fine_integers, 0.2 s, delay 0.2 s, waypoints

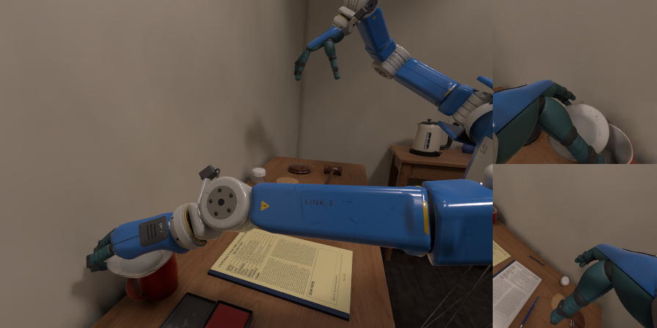R 570 -62 436, 0 0 -100, 100 0 0, 96, tips 15 -12 123, 21 106 124, 4 106 125. L 791 510 131, 59 -31 -74, -61 -78 -16, 96, tips 18 24 117, 21 -101 125, 3 -92 125. Base. Camera 475 780 406, 35 -89 -30, -93 -36 0
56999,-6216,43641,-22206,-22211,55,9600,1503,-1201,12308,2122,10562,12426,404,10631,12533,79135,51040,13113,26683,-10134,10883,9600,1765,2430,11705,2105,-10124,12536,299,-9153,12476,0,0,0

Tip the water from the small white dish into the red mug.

56970,-6313,43651,-22207,-22211,28,9600,1500,-1198,12309,2123,10560,12426,403,10630,12534,78993,51031,13323,26912,-10223,10636,9049,1548,2098,11820,2113,-10153,12557,386,-7370,12216,-3,-30,1
